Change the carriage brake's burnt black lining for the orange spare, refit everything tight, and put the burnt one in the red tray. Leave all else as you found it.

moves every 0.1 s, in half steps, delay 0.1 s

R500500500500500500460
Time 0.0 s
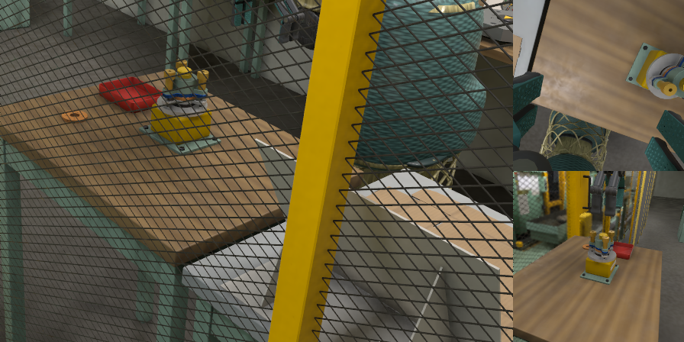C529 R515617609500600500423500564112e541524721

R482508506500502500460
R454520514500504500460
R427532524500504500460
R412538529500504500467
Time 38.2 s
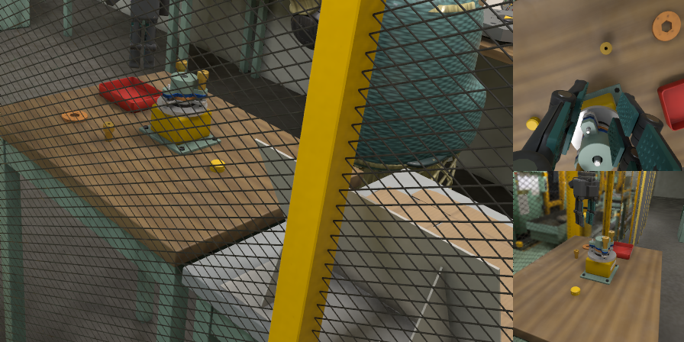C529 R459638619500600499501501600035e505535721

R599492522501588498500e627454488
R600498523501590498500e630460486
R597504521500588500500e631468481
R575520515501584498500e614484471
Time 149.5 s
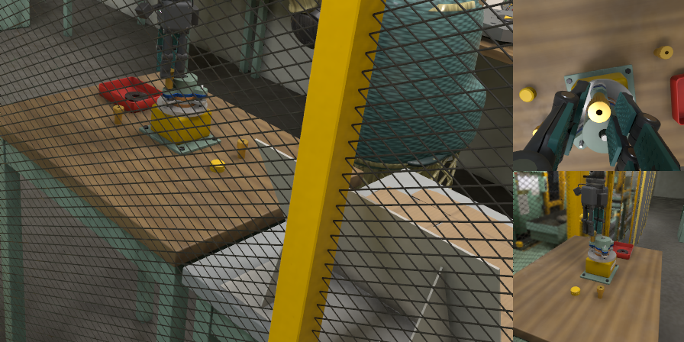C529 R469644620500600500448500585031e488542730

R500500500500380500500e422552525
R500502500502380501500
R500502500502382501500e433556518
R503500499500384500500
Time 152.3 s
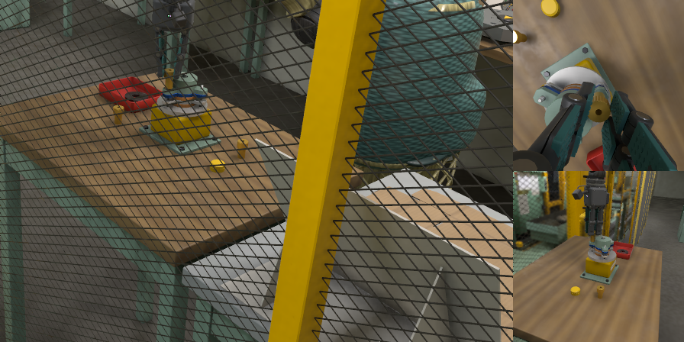C529 R469644620501600500404501526021e477550734

R501498498502620501500e575448473
R501498498502618501500
R501498498502620501500e586452463
R501498498502620501500
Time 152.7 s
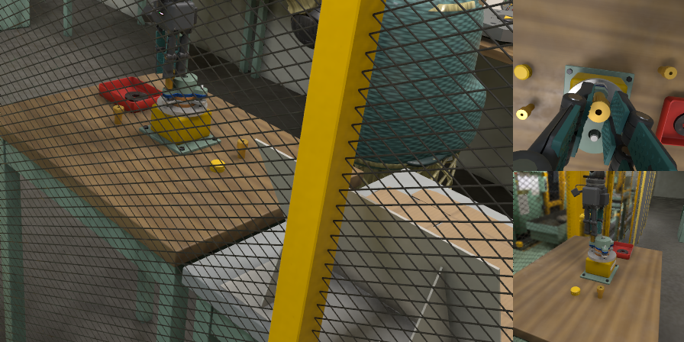C529 R469644620501600500460501592021e493539728

R501498498502618501500e592462456
R501498498502620501500
R501498498502620501500e598474447
R501498498502620501500
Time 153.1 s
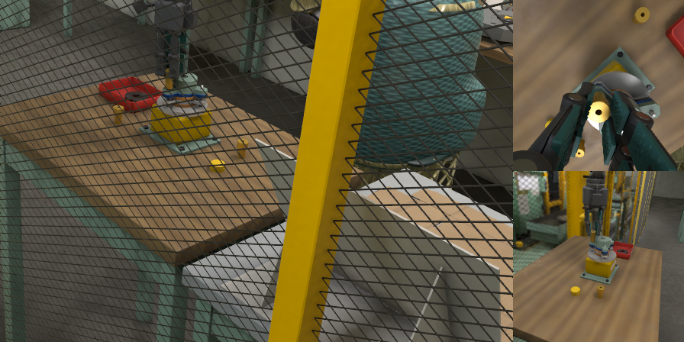C529 R469644620501600499547500588021e513532718

R501498498502618501500
R503498499502618501500e598494438
R503498499502596501500
R503498499502550501500
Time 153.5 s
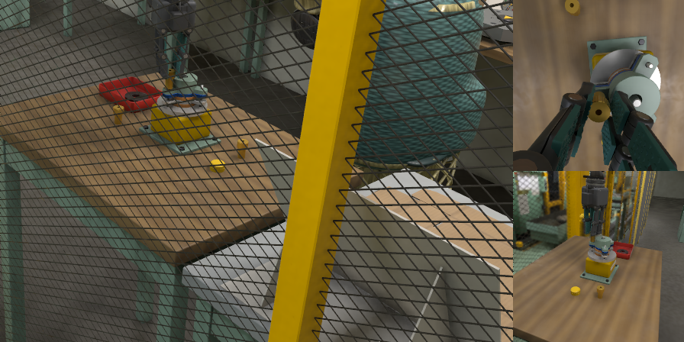C529 R469644620501600500598499520021e532531706

hold
hold
R502498501500450500514
R502498501500400500510e420498554
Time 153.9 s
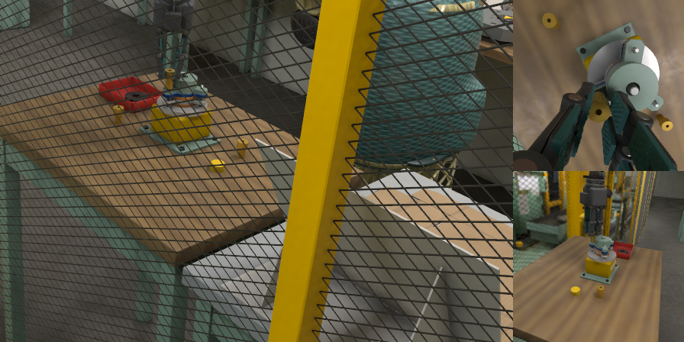C529 R469644620500600500599500511021e531531707

R500498500500380500500e401504564
R498500499500378500500
R501500498500378500500e400520556
R502500501500382500500
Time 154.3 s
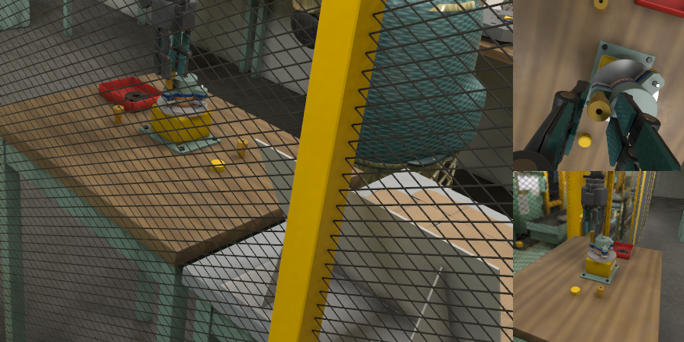C529 R469644620500600500554500584031e511533719

R499500502500380500500e404532550
R500500500500380500500e405538545
R500500500500382500500
R500500500500380500500e415548535
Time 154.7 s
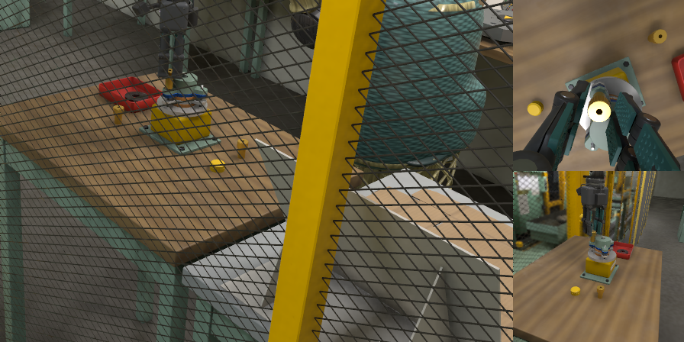C529 R469644620500600500469500595031e491540729

R501500498500380500500
R500500500500380500500e423554526
R500500500500382500500
R500502500500382500500e433554518
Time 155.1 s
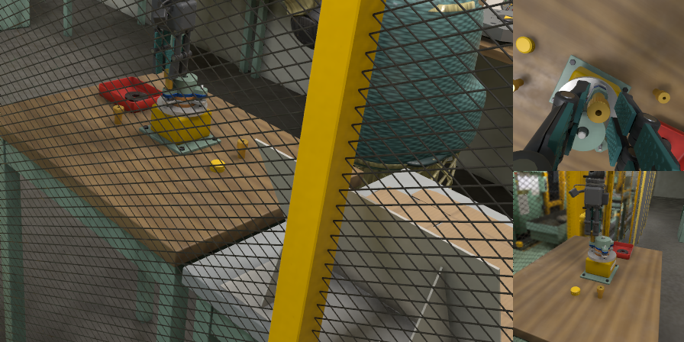C529 R469644620500600500406500535031e475551735

R501502498500384500500
R503500499500384500500e444554511
R503500499500386500500
R500500500500388500500e455550508
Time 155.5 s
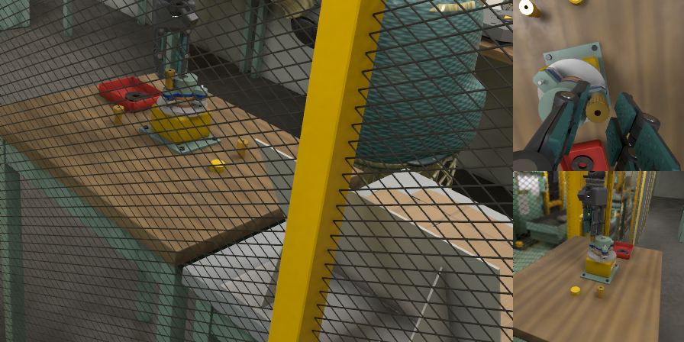C529 R469644620500600500413500450031e463563737

R500500500500388500500
R500502500500390500500e465544504
R501500498499392502500
R501500498499392502500e469542500
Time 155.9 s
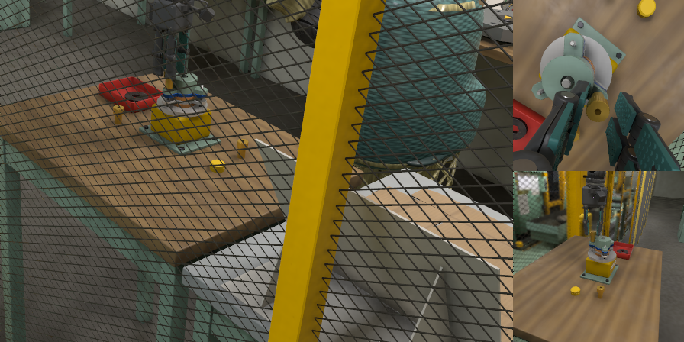C529 R469644620500600500478500402031e455572738

R502500501500432500469
R500502500501518498500
R503498499500582500500e522470499
R504496498500606500500
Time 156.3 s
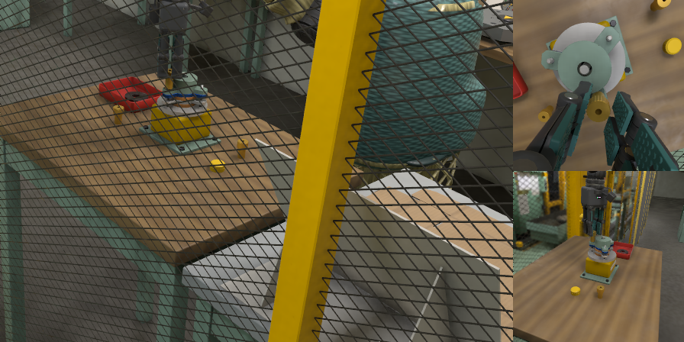C529 R469645620501600500498500400021e455573738

R501496498500610500500e534456497
R501496498500614500500
R501496498500616500500e542452493
R501496498500616500500
